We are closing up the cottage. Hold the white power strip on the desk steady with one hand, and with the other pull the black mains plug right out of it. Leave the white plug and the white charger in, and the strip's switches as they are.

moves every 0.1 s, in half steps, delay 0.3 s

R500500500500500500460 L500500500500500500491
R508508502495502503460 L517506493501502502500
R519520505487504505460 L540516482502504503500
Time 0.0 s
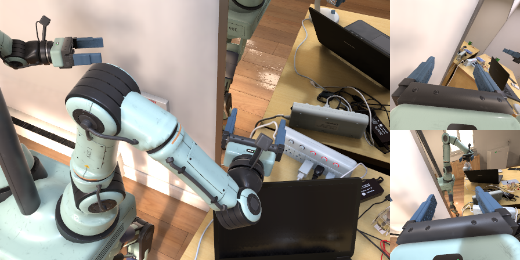C550 R534656391526507596596507474094e466602354 L434672473599507513514477404094e349606433

R535536510475508509467 L573528466506508506500
R548548512467510514500 L597536456507512508500
R553556514463512516500 L612542447508514510500
R555558513461512517500 L619544446508514510500
R555558513459514516500 L620546445509514509500
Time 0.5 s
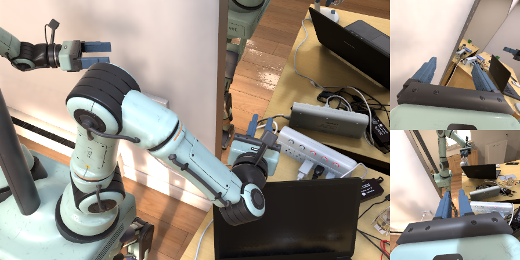C550 R538660392528516595595508470021e467602355 L441675470599509510512479403085e351607436

R555558513459514516500 L620546445509514509500
R557556512459514516500 L620546445509514509500
R556556510460512518500 L619546446508514510500
R556556510460512518500 L619546446508514510500
R554556511459514516500 L619546446508514510500
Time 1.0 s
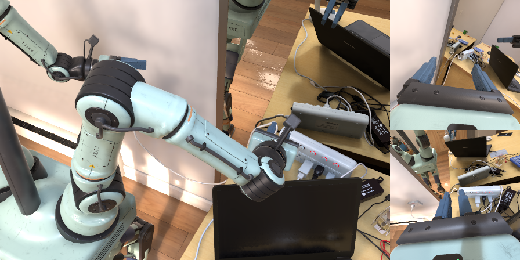C550 R550672395532547582591509459021e469603357 L467685458599515500503486401085e366613450

R554556511459514516500 L620546445510514510500
R553554509459514516500 L621546446510514510500
R555556508459512516500 L621544446510514510500
R555556508460512515500 L620546447508514510500
R556568510463512516500 L620544447508514510500
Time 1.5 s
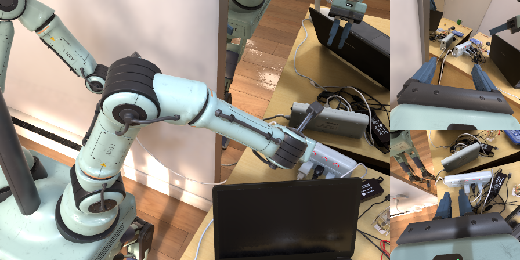C550 R560683397531571563586507449021e477605361 L490694447597521492494491401085e387622457

R559582511465510515500 L620546447509514509500
R558598514471508514500 L620544447509512509500
R556604515479504512500 L620546449509512509500
R546596513488502507500 L617542456506508506500
R534576508491500505500 L615540464505506504500
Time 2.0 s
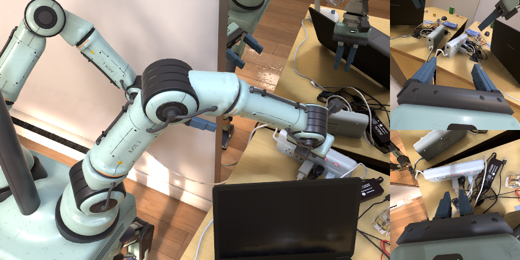C550 R574699400525590535580501441021e490612368 L518705434594530482482497402085e409633455

R521548504 L599534472
R510524501 L579526481
L550516491
L525508500
hold
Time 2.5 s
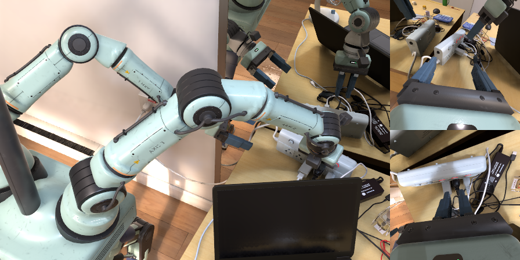C550 R582716402521594527580500440021e504625376 L542714425591535478477500403085e428648448

hold
hold
R498524492492502507500
R497550486486502512500 L500500500
R497568481481502515500
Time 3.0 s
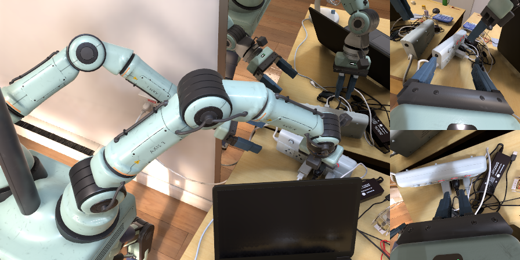C550 R582716402521594527580500440021e505626376 L547715425591534478477500403085e432653446

R497566483483500514500
R498558488487500510500
R499548494490500508500
R501538502
R504528507497500502500
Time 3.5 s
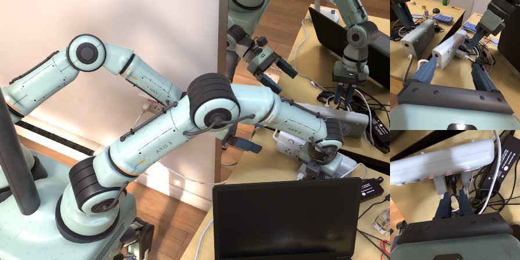C550 R582727399513598517579500439021e509632380 L547715425591534478477500403085e432653446

R507518512
R508510514
R506506510
hold
R501500502
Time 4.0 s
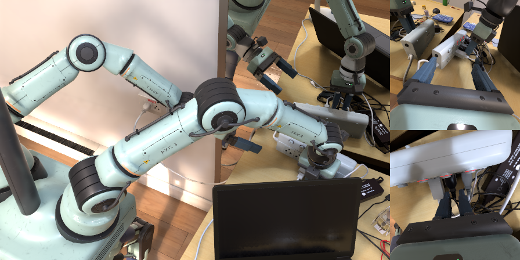C550 R582734400510598514579500439021e512637383 L547715425591534479477500403085e432653446

hold
hold
R500500500500500500479
hold
R500500500
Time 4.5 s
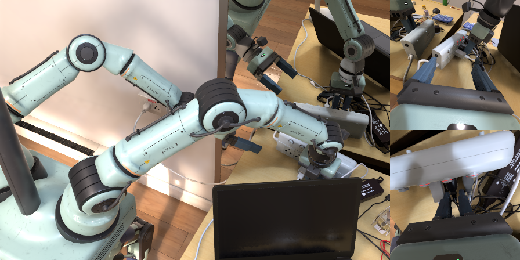C550 R583734401511598514579500439021e513638384 L547715425591534478477500403085e432653446

hold
hold
hold
R502500499500496500500
R502500499500488500500
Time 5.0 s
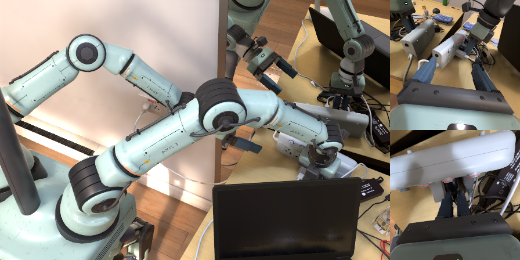C550 R583734401510598514579500439014e513638384 L547715425591534478477500403085e432653446

R503500498500480500500
R502500499500476500500
R503500498500474500500
R503500498500472500500
R503500498500472500500
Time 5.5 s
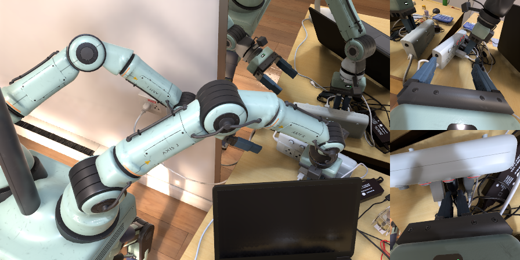C550 R583734401509598515583500444014e513639383 L547715425591534478477500403085e432653446

R503500498500472500500
R503500498500474500500
R503500498500474500500
R502500499500476500500
R502500499500480500500
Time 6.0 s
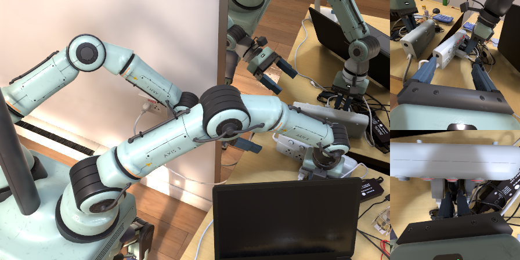C550 R584734400506598516592500461015e515641382 L547715425591534478477500403085e432653446

R500500500500486500500
hold
hold
hold
hold
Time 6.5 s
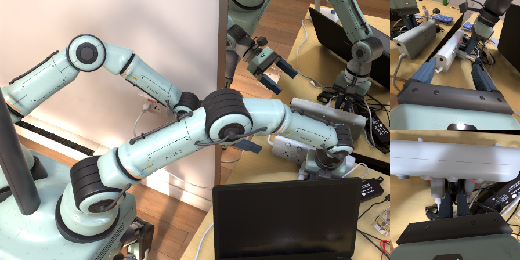C550 R584734400504599517597500474015e516643381 L547715425591534478477500403085e432653446

hold
hold
hold
hold
R500500500500492500500
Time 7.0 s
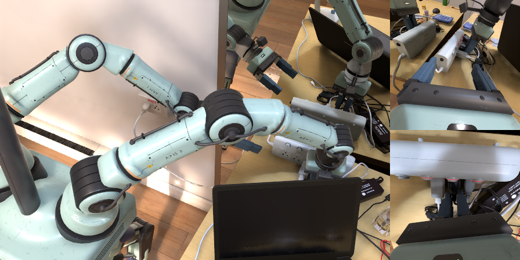C550 R584734400504599517597500475015e516643381 L547715425591534478477500403085e432653446

R502500499500484500500 L504500500
R502500499500478500500 L527504494500504500500
R503500501500478500500 L548508492500508500500
R501500502500482500500 L557510491500510500500
R501500502500486500500 L551508492500508500500
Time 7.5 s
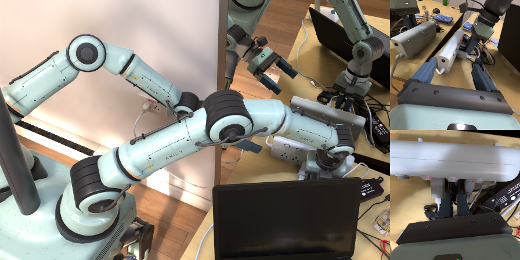C550 R584734400503599517598500478015e516643380 L547715425591534479477500403085e432653446

R500500500500490500500 L545506498e502632524
R500500500500492500500 L540504503499504498500e500632509
R502500499500494500500 L540512510e508626486
L538526506499504498500
L531544499500504500500
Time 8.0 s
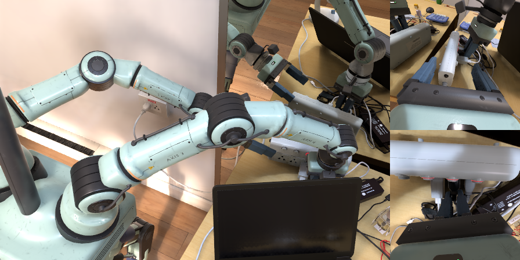C550 R585734400501598517600500491015e517644380 L558717422590535473471500404085e434672450

R500500500 L524558498
L518558495
L513552495
L509538495
L504524495
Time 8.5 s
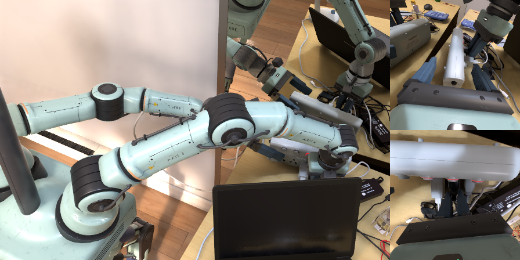C550 R585734400501599517600500493015e517645380 L565725423589535471469500405085e438695443

hold
hold
hold
hold
hold
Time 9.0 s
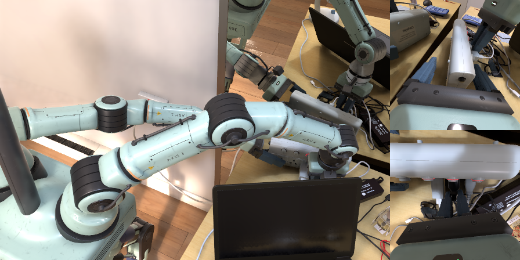C550 R585734400501599517600500493015e517645380 L566731423589535471469501405085e440700436

hold
hold
hold
hold
hold
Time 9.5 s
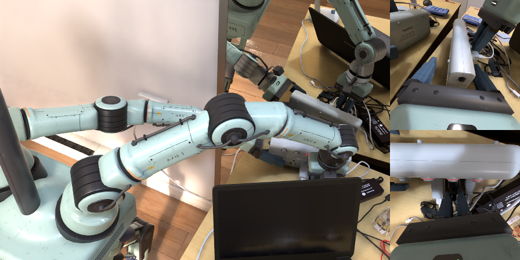C550 R585734400501599517600500493015e517645380 L566731423589535471469501405085e440700436

hold
L500500496497500499460
L500500496497500499460
L501500497499500498460
L502500499500498500460
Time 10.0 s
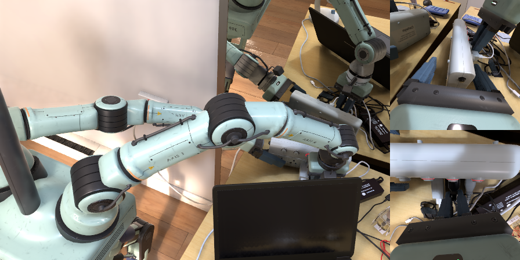C550 R585734400501599517600500493015e517645380 L566731423589535471469501405083e440700436

L503500501500498500490
L502500499499500498490
L502500499499500498490
hold
R495500496500500500500 L503500501499498498500
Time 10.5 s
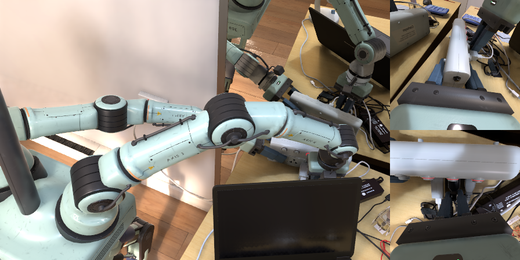C550 R585734400501598517600500492015e517645380 L566731422589535471469500405046e440700436

R488500491500508500500 L502500503499496498500
R482500485500514500500 L503500505499494498500
R477500483500514500500 L505500509499492498500
R486500478498504501500 L507500512498488497500
R507500476499488503500 L510500517
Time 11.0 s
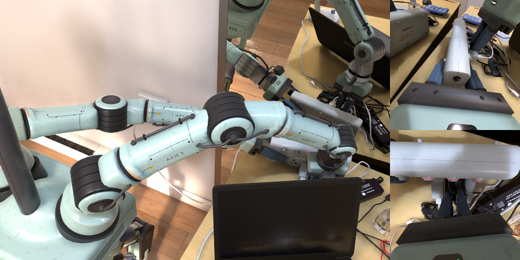C550 R584734400502598518599500489015e517644380 L566731422589535471469500405046e440700436

R519502473497478504500 L511500519498486497500
R518502474 L512500518500486496500
R503502480497498499500 L509500520
R477500488497520499500
R464500493496530500500
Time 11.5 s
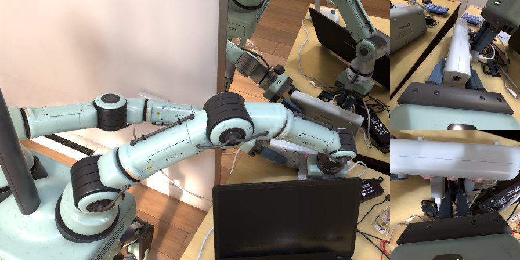C550 R584734398501598519600501492015e517643378 L566731421589536471469500405046e439699437

R468500492497524502500
R487502489497502504500
R515502482497478504500
R529502477497468504500
R526502477 L516500521
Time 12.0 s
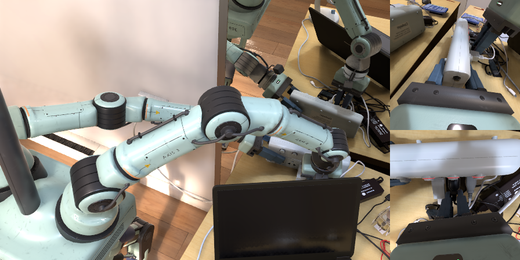C550 R581734397505598518598499479015e514639379 L565731421589536470468500405046e439699439

R504502479497496499500
R478500489496520497500
R466500492496530500500e476458497
R468500492497524502500
R487502489497502504500
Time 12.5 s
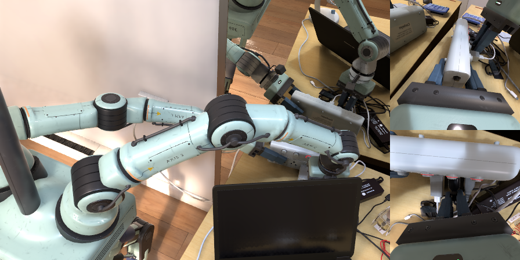C550 R584734397501598519600500492015e517644378 L566731421589536472470500405046e439699437

R515502478497478504500
R528502476497468504500
R525502475
R504502479496496500500
R478500485495518498500
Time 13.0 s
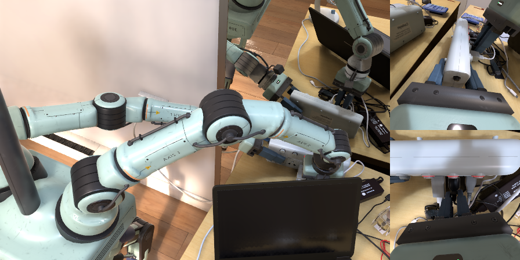C550 R582734397503598519599500486015e515640377 L565731421589536471469500405046e439699438

R467500486495528498500
R472502486
R484502488499504503500
R507500487499492503500 L504500503499496498500
R513500486500488500500
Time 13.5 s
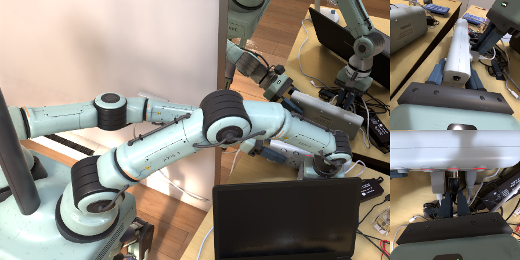C550 R581734395504598517598499482015e515640377 L566731423590536474472500404046e439699437

hold
hold
hold
hold
hold
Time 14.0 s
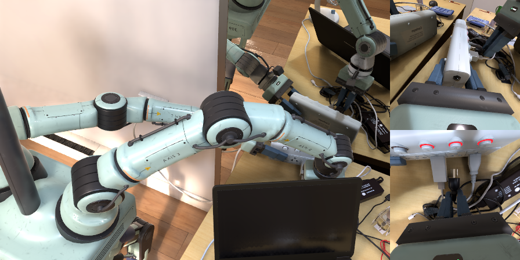C550 R581734393503598517599500486015e515640376 L567731424591535476474500403046e439699437

R503502489492498502500 L503498501500504500500
R506504483486498503500 L503500501499508498500
R506508483483498503500 L501500502499508498500
R505508488485498502500
R502506492
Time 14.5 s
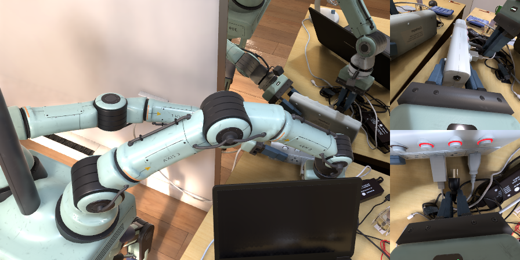C550 R582734392502599516599500487015e515640376 L567731424590535475473500404046e440699437

R503504494493500499500
hold
hold
hold
R502500495
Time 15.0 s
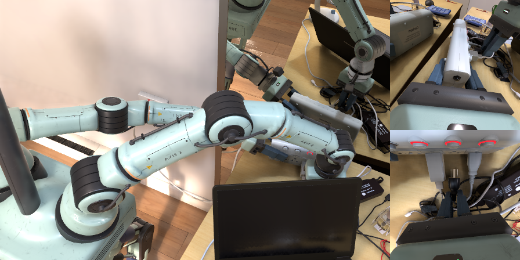C550 R582736391501600508599500487015e516642379 L567731424590535472470500404046e440700434

R502500495499500498514 L500500504499500498535
R502500495499500498506
L500500500
L501500497500500500500
hold
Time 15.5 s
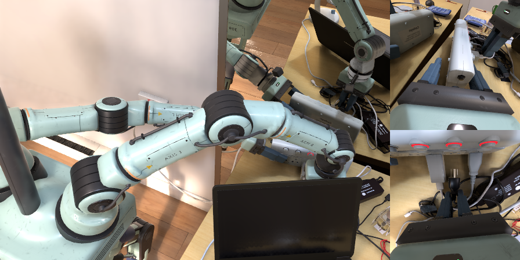C550 R582736391501600507599500487016e516642379 L567731424590535472471500404063e440700434

hold
R500500500 L497496499
R502492503 L481488506
R502480508 L459480513
R503460514 L438474521
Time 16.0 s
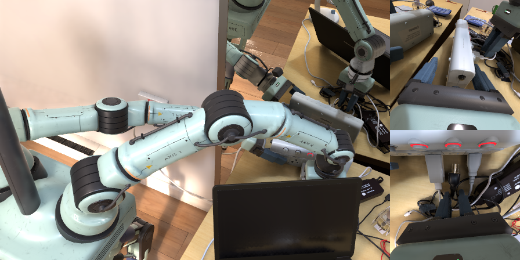C550 R582736390501600507599500487021e516642379 L567731424590534472471500404081e440700434

R504444516 L427474520
R503430517503500501500 L425478517500502500500e454380583
R499422519505500502500 L426480516e467354552
R488418520513500499500 L421478523e470348533
R473412522523500496500 L411472529
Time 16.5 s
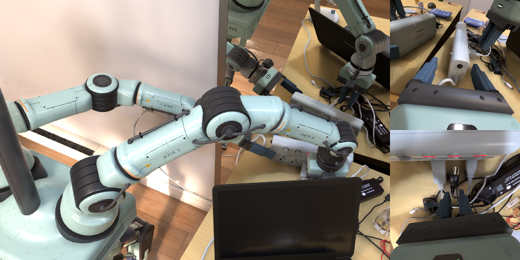C550 R583729393502600507599499487021e515640380 L557726427590534473471500404081e432694451

R465418519528500496500 L412472531
R466430517528500496500 L424476524
R476456511520498498500 L450482514500500500500
R489478504
L494494501
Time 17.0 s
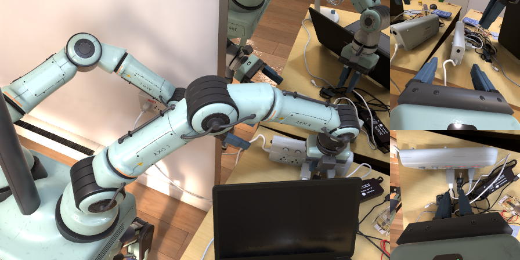C550 R579711397503598520599500487021e508629376 L539722433590534472471500404081e424665461

hold
hold
hold
R500500500
hold
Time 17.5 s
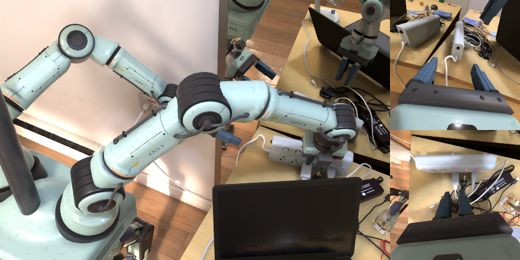C550 R576707398503596527599500488021e505625373 L534720434590534472470500404081e420659463

L502500499
hold
hold
hold
hold
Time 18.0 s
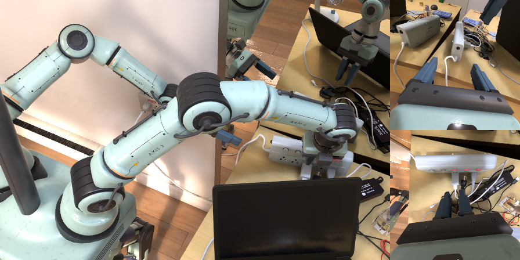C550 R576707398503596527599500488021e505625373 L535720434590534472470500404081e420659463

hold
hold
hold
hold
hold
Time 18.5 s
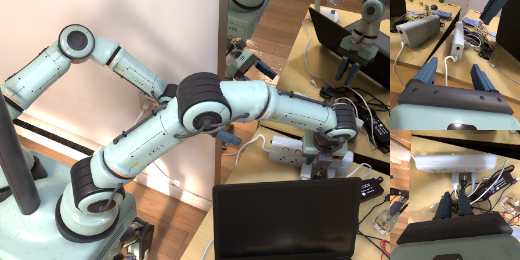C550 R576707398503596527599500488021e505625373 L535720434590534472470500404081e420659463

hold
hold
hold
hold
hold
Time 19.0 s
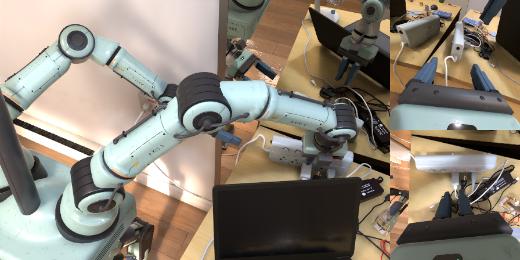C550 R576707398503596527599500488021e505625373 L535720434590534472470500404081e420659463

hold
hold
hold
hold
hold
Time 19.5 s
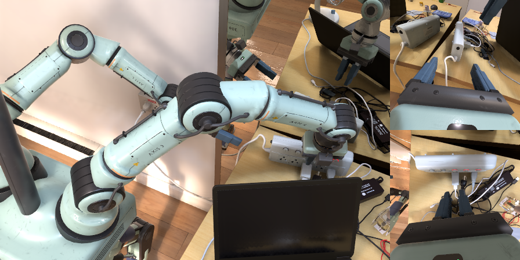C550 R576707398503596527599500488021e505625373 L535720434590534472470500404081e420659463

done
